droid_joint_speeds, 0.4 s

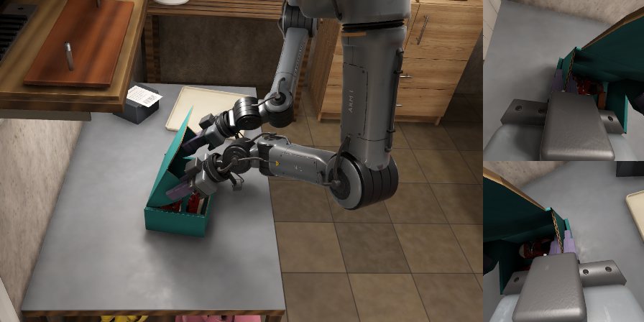R joints -13 11 -66 83 70 -29 27, 285 -96 138, 72 -21 -66, -32 -95 -4, 7. L joints -8 25 -67 91 44 -28 29, 327 84 138, 74 -12 -66, -12 -99 4, 7. Torso joints 680. Base. Camera 314 908 964, -13 -74 -66, -99 11 8

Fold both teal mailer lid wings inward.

[-0.09, -0.46, 0.20, -1.07, 0.13, 1.17, 0.51, 1.00, -0.07, -0.27, -0.10, -0.79, 0.39, 1.09, 0.31, 1.00, 0.000, 0.000, 0.000, 0.000]
